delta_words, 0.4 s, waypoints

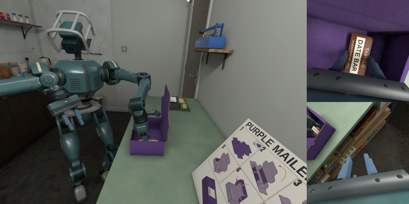R -315 326 529, 44 88 -17, -59 14 -80, 34. L -9 447 600, 26 96 0, 1 -1 -100, 56. Base. Camera 469, 2 36 93, 100 -5 0

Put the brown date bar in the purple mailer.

R right 0 L up 1 open 12 B500500500
